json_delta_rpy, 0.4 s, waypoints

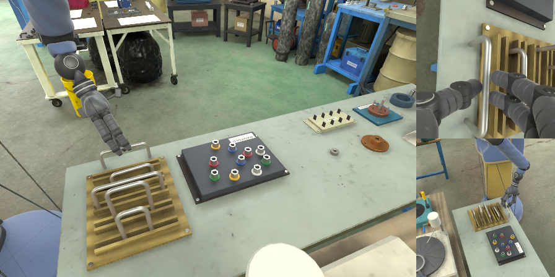R 613 -82 70, 37 -43 -82, 12 -86 50, 9, tips 0 -16 176, 15 16 178, -15 15 178. Camera 759 -699 562, 15 76 -63, 98 -20 -1

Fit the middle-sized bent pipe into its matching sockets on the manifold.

{"arm": {"position": {"x": 0.1, "y": 1.6, "z": 2.8}, "grip": 0.13, "thumb": {"thumb_x": 0.0, "thumb_y": -4.7, "thumb_z": 0.0}, "index": {"index_x": 0.0, "index_y": 4.5, "index_z": 0.1}, "middle": {"middle_x": 0.0, "middle_y": 5.5, "middle_z": 0.1}}}
